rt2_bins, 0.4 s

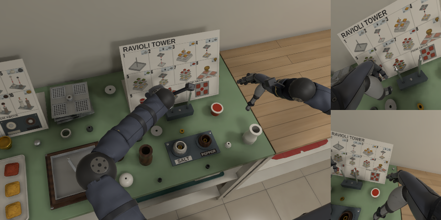R 561 -262 222, 11 41 -91, 97 -26 0, 96, tips 15 -12 123, 21 106 124, 4 106 125, -13 107 122, -28 104 102. L 668 11 127, -5 -21 -98, -100 -4 6, 12, tips 15 -27 124, 15 -66 126, 6 -43 75, -10 -41 66, -21 -39 59. Base. Camera 158 266 1015, 46 -24 -85, -35 -93 7

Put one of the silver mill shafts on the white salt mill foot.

0 128 128 128 128 128 128 0 128 128 128 128 128 128 128 128 128 128 128 128 128 128 128 132 127 128 128 128 128 222 128 128 128 128 128 128 128 128 128 128 128 128 128 128 128 128 128 128
